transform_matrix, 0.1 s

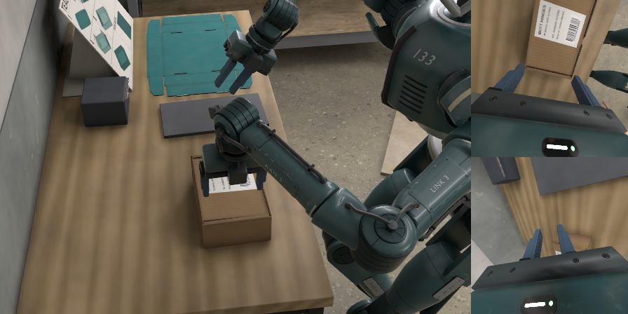R 470 -176 179, 57 -1 -82, -82 -4 -57, 30. L 495 139 154, 2 -28 -96, -100 -5 0, 94. Base. Camera 586 1024 970, -8 -76 -64, -99 12 -2
right matrix: 0.031 -0.818 0.574 0.470 -0.999 -0.044 -0.008 -0.176 0.032 -0.573 -0.819 0.179; gripper: 0.030
left matrix: 0.044 -0.999 0.017 0.495 -0.959 -0.047 -0.281 0.139 0.281 -0.004 -0.960 0.154; gripper: 0.094
base: 0.000 0.000 0.000

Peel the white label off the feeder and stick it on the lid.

right matrix: 0.032 -0.819 0.573 0.470 -0.999 -0.044 -0.008 -0.176 0.032 -0.572 -0.820 0.179
left matrix: 0.048 -0.999 0.006 0.495 -0.946 -0.047 -0.322 0.175 0.322 0.009 -0.947 0.169
